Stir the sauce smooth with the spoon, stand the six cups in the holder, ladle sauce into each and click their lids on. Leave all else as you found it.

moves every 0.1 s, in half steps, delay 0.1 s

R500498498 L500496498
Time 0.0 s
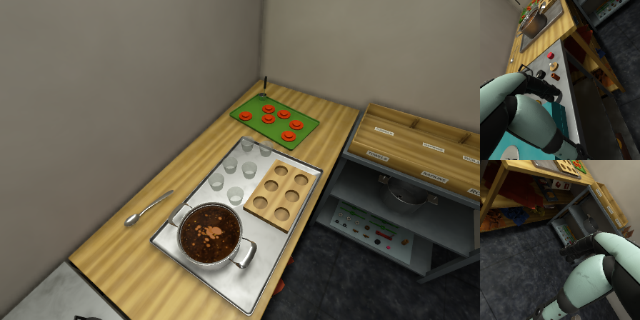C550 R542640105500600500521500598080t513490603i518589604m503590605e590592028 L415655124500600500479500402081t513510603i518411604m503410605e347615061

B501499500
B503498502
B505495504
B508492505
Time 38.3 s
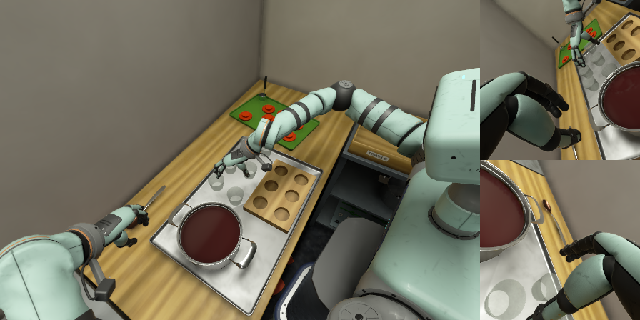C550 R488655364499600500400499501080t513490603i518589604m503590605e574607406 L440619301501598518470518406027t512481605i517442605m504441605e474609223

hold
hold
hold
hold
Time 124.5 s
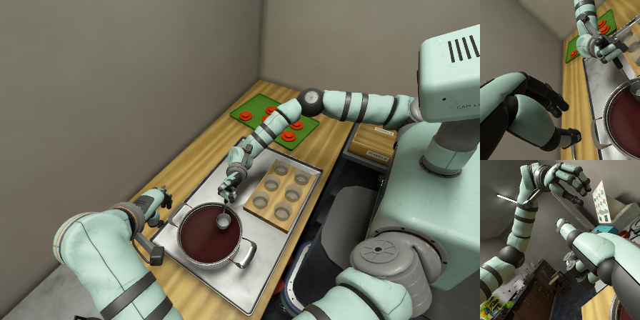C550 R494638326551487415414488451000t554580567i519538547m504538545e550615401 L452619312499598518483517403027t512481605i517442605m504441605e497608239

R504562501
R504550501500500500500
R504532501
R504514501
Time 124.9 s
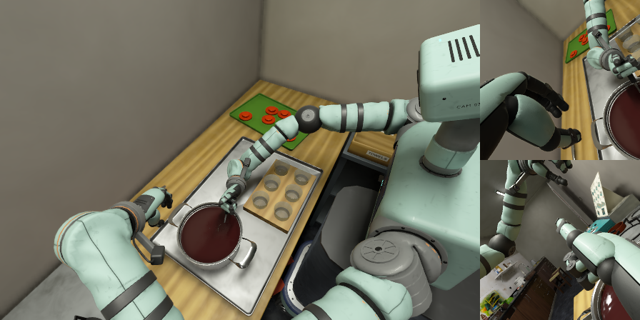C550 R494651326551486415414488450000t554580567i519538547m504538545e551625396 L452619312499598518483517403027t512481605i517442605m504441605e497608239

R504498501
R504484501
R504470501
R504454501
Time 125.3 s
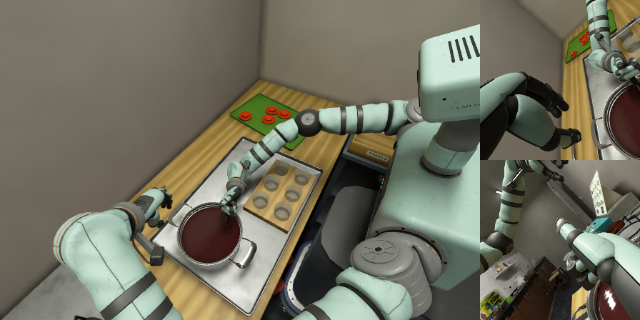C550 R494650326551486415414488451000t554580567i519538547m504538545e551623397 L452619312499598518483517403027t512481605i517442605m504441605e497608239

R504442501
R504438503
R504440501e497458508
R504450501e498466502
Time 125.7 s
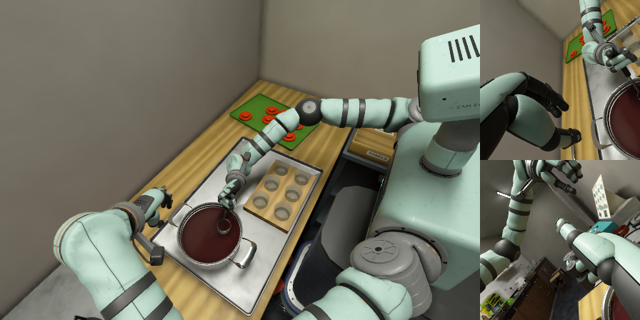C550 R494638326551487415414488451000t554580567i519538547m504538545e550613401 L452619312499598518483517403027t512481605i517442605m504441605e497608239

R504464501e500478500
R504478501
hold
hold
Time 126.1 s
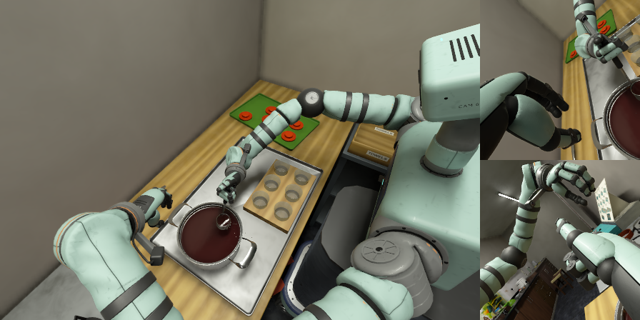C550 R494632326551486415414488451000t554580567i519538547m504538545e551610402 L452619312499598518483517403027t512481605i517442605m504441605e497608239

hold
hold
hold
R506496501
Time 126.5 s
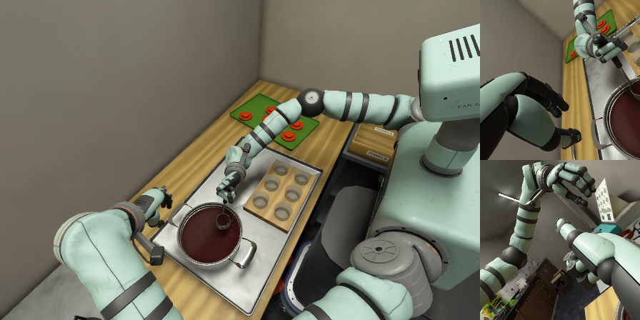C550 R494632326551486415414488451000t554580567i519538547m504538545e551610402 L452619312499598518483517403027t512481605i517442605m504441605e497608239

hold
hold
hold
hold
